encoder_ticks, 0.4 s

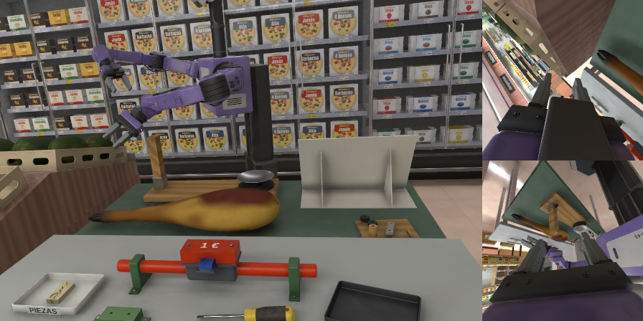R joints 109 37 85 77 108 110 67, 497 -87 1238, -33 56 -76, -85 -52 -1, 69. L joints 90 70 77 127 0 83 115, 559 292 1079, 82 22 -53, -56 51 -65, 44. Torso joints 840. Base. Camera 455 1774 1383, -24 -93 -29, -96 28 -9
3286,2469,3009,2929,3272,3303,2809,69,3072,2843,2930,3492,2043,2995,3362,44,840,0,0,2048

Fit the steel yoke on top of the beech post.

3290,2478,3012,2946,3273,3299,2820,69,3073,2852,2929,3505,2039,2999,3362,44,840,88,0,2048
